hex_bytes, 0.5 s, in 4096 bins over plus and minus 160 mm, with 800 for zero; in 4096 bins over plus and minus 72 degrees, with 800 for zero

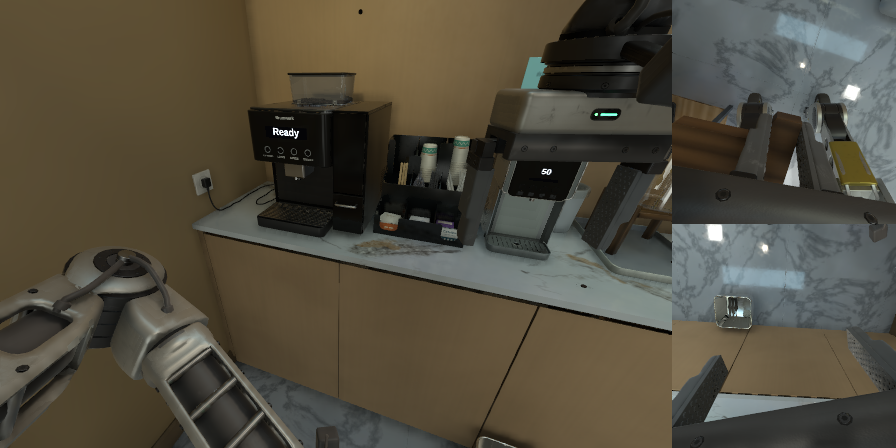R 186 129 225, 0 100 0, -100 0 5, 110. L -14 503 86, 0 100 9, 96 2 -27, 23. Base. Head 3 28. Camera 1365, 0 47 88, 100 0 0

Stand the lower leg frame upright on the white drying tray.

7FC80B7FD8008008000008027F3804800800800DFD76D8017C1800800
